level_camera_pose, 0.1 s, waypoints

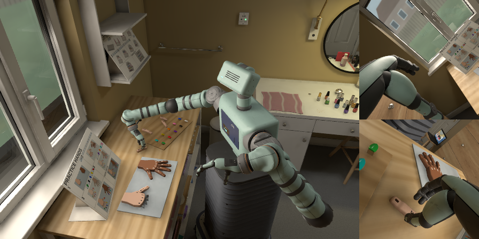R -277 1109 1294, 1 100 0, 60 -1 -80, 30, tips 13 18 105, 18 60 105, 4 61 105. L 91 680 621, -42 91 5, 90 42 -11, 81, tips 13 10 103, 18 -89 104, 3 -90 105. Base. Camera 1930, -2 58 82, 100 3 0
R431777574501600500560499420030t500500500i500500500m500500500 L523670405458591505590542489081t500500500i500500500m500500500 B500500500

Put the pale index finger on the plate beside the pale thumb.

R431784574501600500560499420029 L523670405459591505590542489081
